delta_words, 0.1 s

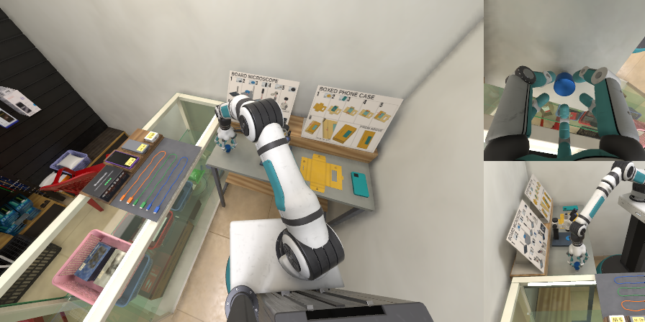R -89 764 655, 0 100 0, -77 0 -63, 57, tips 0 -36 147, 34 -11 147, 21 29 146, -21 30 147, -35 -11 147. Base. Camera 847, 0 82 57, 100 0 0

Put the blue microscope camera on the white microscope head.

R down 19 away 1 open 1t500501500i500500500m501501500r500500500l500500500
